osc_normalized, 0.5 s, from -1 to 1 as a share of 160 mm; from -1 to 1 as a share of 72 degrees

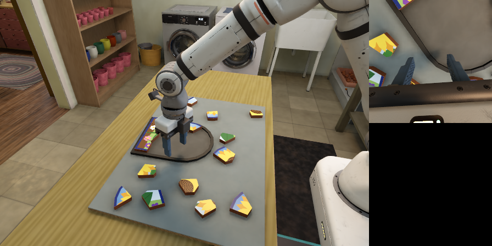R 595 28 69, 0 0 -100, -40 -91 0, 59. Camera 423 511 539, 23 -77 -60, -96 -28 -1

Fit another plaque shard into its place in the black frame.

[0.053, 0.762, -0.098, -0.003, -0.001, -0.140, -0.07]
